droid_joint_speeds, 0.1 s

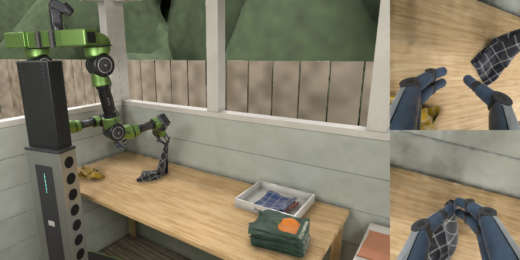R joints 25 2 95 46 -88 48, 564 -324 1022, 59 -4 -80, 8 -99 11, 0, tips 0 -9 147, 12 8 148, -12 6 149. L joints -14 3 87 58 -80 80, 489 -17 987, 17 -34 -93, -26 -92 29, 30, tips 0 24 145, 12 -23 147, -12 -23 146. Torso joints 837. Base. Camera -1321 -1398 1659, 88 40 -25, 40 -91 -2

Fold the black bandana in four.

[0.01, 0.02, -0.03, 0.00, 0.00, -0.01, 1.00, 0.000, 0.000, 0.000, 0.000, 0.000, 0.000, 0.000, 0.000, 0.000, 0.00, 0.00, 0.00, 0.00, 0.00, 0.00, 0.76, 0.000, 0.000, 0.000, 0.000, 0.000, 0.000, 0.000, 0.000, 0.000, 0.000, 0.000, 0.000, 0.00]
